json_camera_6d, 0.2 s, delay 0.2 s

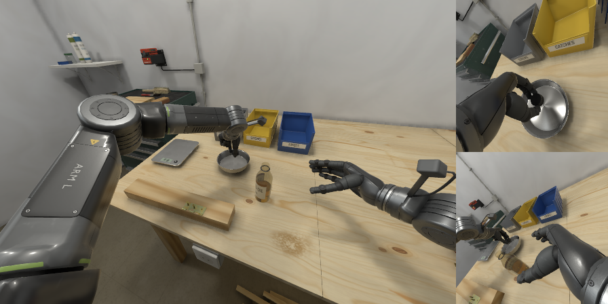R 243 67 427, -84 11 53, 39 -55 74, 96, tips 15 -9 124, 21 102 125, 4 103 126, -12 103 122, -28 100 104. L 25 -1 671, 7 81 58, 22 55 -80, 23, tips 16 -27 124, 24 -66 126, 6 -64 125, -10 -41 61, -21 -40 55. Camera 469, -6 -81 -58
{"right": {"position": [0.243, 0.067, 0.427], "rotation": [-0.371, -0.826, -0.424, 0.390, -0.553, 0.736], "gripper": 0.096, "thumb": [0.015, -0.009, 0.124], "index": [0.021, 0.102, 0.125], "middle": [0.004, 0.103, 0.126], "ring": [-0.012, 0.103, 0.122], "little": [-0.028, 0.100, 0.104]}, "left": {"position": [0.025, -0.001, 0.671], "rotation": [0.973, -0.182, 0.144, 0.223, 0.554, -0.802], "gripper": 0.023, "thumb": [0.016, -0.027, 0.124], "index": [0.024, -0.066, 0.126], "middle": [0.006, -0.064, 0.125], "ring": [-0.010, -0.041, 0.061], "little": [-0.021, -0.040, 0.055]}}

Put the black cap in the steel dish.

{"right": {"position": [0.243, 0.067, 0.427], "rotation": [-0.371, -0.826, -0.425, 0.390, -0.553, 0.736], "gripper": 0.096, "thumb": [0.015, -0.009, 0.124], "index": [0.021, 0.103, 0.125], "middle": [0.004, 0.103, 0.126], "ring": [-0.012, 0.102, 0.122], "little": [-0.028, 0.102, 0.104]}, "left": {"position": [0.026, 0.027, 0.690], "rotation": [0.973, -0.182, 0.145, 0.223, 0.553, -0.803], "gripper": 0.008, "thumb": [0.017, -0.032, 0.123], "index": [0.023, -0.061, 0.125], "middle": [0.006, -0.064, 0.124], "ring": [-0.010, -0.041, 0.061], "little": [-0.021, -0.041, 0.055]}}
